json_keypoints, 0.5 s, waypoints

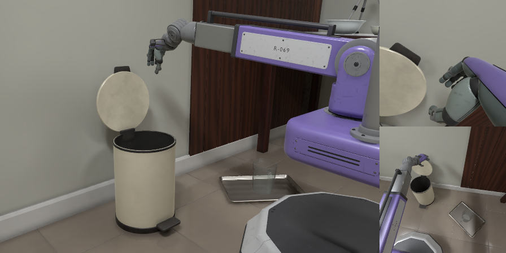R 834 41 621, 36 -9 -93, 91 -20 37, 50, tips 15 15 122, 21 80 123, 4 80 123, -12 80 119, -27 82 106. Camera -247 886 787, 68 -67 -29, -69 -72 3
{"arm": {"points": [790.4, 51.7, 732.4, 802.4, 48.4, 608.0, 865.6, 34.4, 634.1], "thumb": [15.1, 15.1, 121.9], "index": [21.1, 79.7, 123.2], "middle": [3.9, 80.1, 122.8], "ring": [-12.4, 80.5, 119.0], "little": [-27.4, 81.9, 106.3]}}

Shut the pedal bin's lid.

{"arm": {"points": [858.6, 126.0, 729.4, 871.3, 125.4, 605.0, 936.1, 124.8, 631.2], "thumb": [15.4, 14.8, 122.0], "middle": [3.9, 80.4, 122.7], "little": [-27.4, 81.5, 106.4]}}
